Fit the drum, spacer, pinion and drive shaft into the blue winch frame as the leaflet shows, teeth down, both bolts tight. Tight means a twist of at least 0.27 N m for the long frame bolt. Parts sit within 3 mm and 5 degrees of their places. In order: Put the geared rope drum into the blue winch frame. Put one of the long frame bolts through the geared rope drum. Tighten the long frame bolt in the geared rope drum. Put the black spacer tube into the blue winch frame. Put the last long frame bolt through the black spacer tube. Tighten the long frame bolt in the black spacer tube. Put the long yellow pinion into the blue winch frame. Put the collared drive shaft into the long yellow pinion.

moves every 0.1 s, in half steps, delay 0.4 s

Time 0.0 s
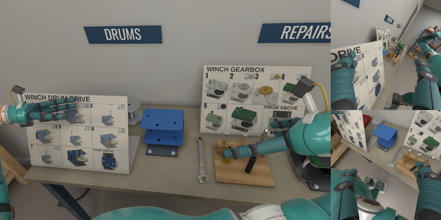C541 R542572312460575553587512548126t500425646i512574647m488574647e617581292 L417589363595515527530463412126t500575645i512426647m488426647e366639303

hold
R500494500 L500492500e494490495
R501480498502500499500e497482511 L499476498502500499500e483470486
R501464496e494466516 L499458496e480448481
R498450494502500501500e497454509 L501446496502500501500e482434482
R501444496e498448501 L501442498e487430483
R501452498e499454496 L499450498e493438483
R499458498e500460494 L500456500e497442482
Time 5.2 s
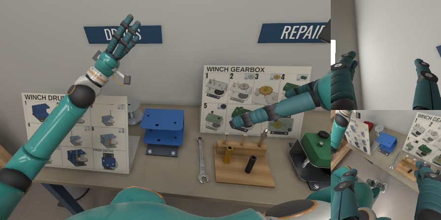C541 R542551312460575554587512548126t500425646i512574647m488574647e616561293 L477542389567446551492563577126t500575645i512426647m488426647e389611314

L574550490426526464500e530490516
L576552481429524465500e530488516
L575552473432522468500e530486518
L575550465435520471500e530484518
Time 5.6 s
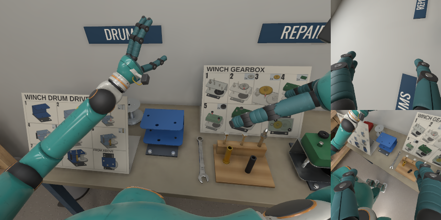C541 R542551312460575554587512548126t500425646i512574647m488574647e616561293 L491552391565458563532591527126t500575645i512426647m488426647e396610318

L577550458440518474500e532484517
L575548450444516479500e534480517
L571548445447514483500e534480515
L566546443450510486500e534478515
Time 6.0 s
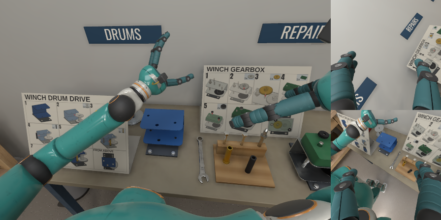C541 R542551312460575553587512548126t500425646i512574647m488574647e616561293 L508564387569476569555579473126t500575645i512426647m488426647e403608321

L562546442452508487500e534478515
L555544440457508490500e531478514
L549542441462506493500e529480512
L542538444465504496500e528480510
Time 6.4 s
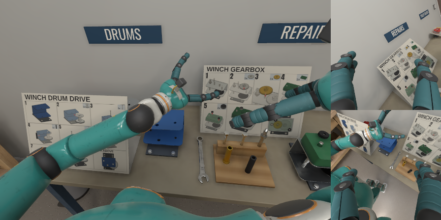C541 R542551312460575554587512548126t500425646i512574647m488574647e616561293 L524575376574493567560551439126t500575645i512426647m488426647e411605324

L536536447468504497500e526482509
L530532453472502498500e523482508
L523530458477502499500e521484506
L518526463481502499500e516486506
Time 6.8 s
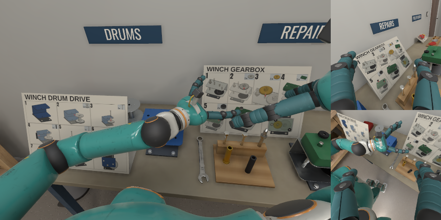C541 R542551312460575553587512548126t500425646i512574647m488574647e616561293 L536585363577508563560525424126t500575645i512426647m488426647e418601327

L514524469485500498500e516488504
L511520474487500500500e513490502
L509514481490500501500e511492501
L505510488e507494502
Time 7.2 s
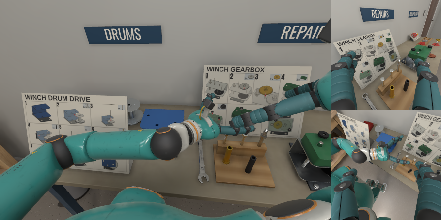C541 R542551312460575554587512548126t500425646i512574647m488574647e616561293 L542592353579519559559508419126t500575645i512426647m488426647e423597328

L503504495496500501500
L500502500498500501500
hold
L500500500
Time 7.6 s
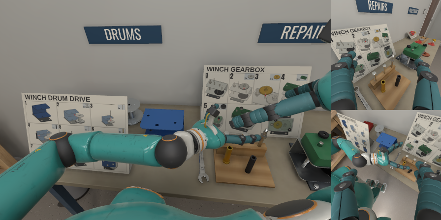C541 R542551312460575554587512548126t500425646i512574647m488574647e616561293 L544596348578524557559501419126t500575645i512426647m488426647e426596329

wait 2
R498500501498500501500
R497500503
R496498507497498503500
R495496512497498505500e495504512
